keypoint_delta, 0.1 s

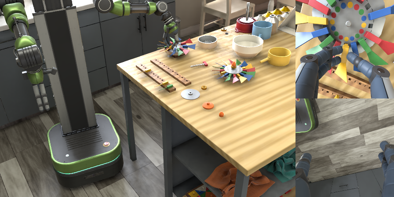R -480 764 1157, 0 100 0, 35 0 -94, 126, tips 0 -75 146, 12 74 147, -12 74 147. L 92 922 1915, -1 100 5, 82 3 -57, 7, tips 0 12 145, 12 -12 146, -12 -13 146. Base. Camera 1810, -3 56 82, 100 6 0

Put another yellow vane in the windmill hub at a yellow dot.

L500500499494500505506500495t500493497i500507498m500507497 B500500500
